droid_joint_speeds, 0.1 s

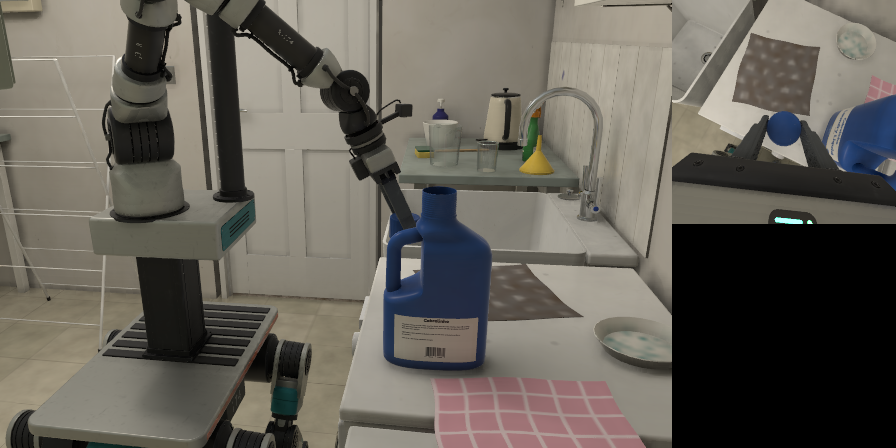R joints -35 34 59 118 -45 25 13, 41 524 168, -13 40 -91, 95 31 -1, 57. Torso joints 249. Camera 1060 571 504, -94 -17 -31, -17 99 -2

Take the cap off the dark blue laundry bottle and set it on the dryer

[-0.92, 0.16, -1.12, 0.06, -0.81, -0.65, 0.99, 0.67, 0.002]
